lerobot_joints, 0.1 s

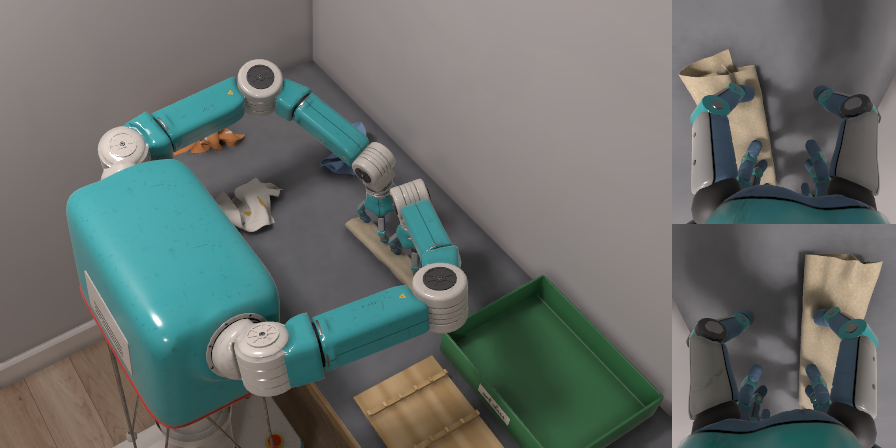R joints 94 36 -86 87 -98 72 116, 550 -87 38, 24 2 -97, -69 70 -16, 84, tips 0 -49 123, 49 0 123, 0 48 123, -48 0 123. L joints 100 27 -92 79 -93 69 120, 546 27 40, 25 -1 -97, 69 71 17, 84, tips 0 49 123, 49 0 123, 0 -49 123, -48 0 123. Torso joints 315. Base. Camera -270 -937 1484, 37 53 -76, 83 -55 2
{"right_j1.pos": 93.6, "right_j2.pos": 36.3, "right_j3.pos": -85.8, "right_j4.pos": 86.6, "right_j5.pos": -98.5, "right_j6.pos": 72.1, "right_j7.pos": 116.4, "right_grip.pos": 66, "right_thumb_x.pos": 0.0, "right_thumb_y.pos": -48.6, "right_thumb_z.pos": 123.1, "right_index_x.pos": 48.7, "right_index_y.pos": 0.0, "right_index_z.pos": 123.0, "right_middle_x.pos": 0.0, "right_middle_y.pos": 48.5, "right_middle_z.pos": 123.1, "right_ring_x.pos": -48.3, "right_ring_y.pos": 0.0, "right_ring_z.pos": 122.8, "left_j1.pos": 100.3, "left_j2.pos": 26.8, "left_j3.pos": -92.2, "left_j4.pos": 79.4, "left_j5.pos": -93.2, "left_j6.pos": 68.6, "left_j7.pos": 119.8, "left_grip.pos": 67, "left_thumb_x.pos": 0.0, "left_thumb_y.pos": 48.8, "left_thumb_z.pos": 123.3, "left_index_x.pos": 48.7, "left_index_y.pos": 0.0, "left_index_z.pos": 123.3, "left_middle_x.pos": 0.0, "left_middle_y.pos": -48.8, "left_middle_z.pos": 123.2, "left_ring_x.pos": -48.1, "left_ring_y.pos": 0.0, "left_ring_z.pos": 123.4, "t1.pos": 314.6, "forward.pos": 0.0, "left.pos": 0.0, "turn_left.pos": 0.0}

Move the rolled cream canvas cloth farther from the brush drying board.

{"right_j1.pos": 94.0, "right_j2.pos": 36.0, "right_j3.pos": -85.2, "right_j4.pos": 85.0, "right_j5.pos": -96.7, "right_j6.pos": 73.2, "right_j7.pos": 114.7, "right_grip.pos": 80, "right_thumb_x.pos": 0.0, "right_thumb_y.pos": -58.6, "right_thumb_z.pos": 123.1, "right_index_x.pos": 58.7, "right_index_y.pos": 0.0, "right_index_z.pos": 123.0, "right_middle_x.pos": 0.0, "right_middle_y.pos": 58.5, "right_middle_z.pos": 123.1, "right_ring_x.pos": -58.3, "right_ring_y.pos": 0.0, "right_ring_z.pos": 122.8, "left_j1.pos": 100.4, "left_j2.pos": 27.0, "left_j3.pos": -91.4, "left_j4.pos": 78.4, "left_j5.pos": -91.5, "left_j6.pos": 69.5, "left_j7.pos": 118.1, "left_grip.pos": 80, "left_thumb_x.pos": 0.0, "left_thumb_y.pos": 58.8, "left_thumb_z.pos": 123.4, "left_index_x.pos": 58.7, "left_index_y.pos": 0.0, "left_index_z.pos": 123.3, "left_middle_x.pos": 0.0, "left_middle_y.pos": -58.8, "left_middle_z.pos": 123.2, "left_ring_x.pos": -59.1, "left_ring_y.pos": 0.0, "left_ring_z.pos": 123.4, "t1.pos": 314.6, "forward.pos": 0.2, "left.pos": 0.0, "turn_left.pos": 0.0}
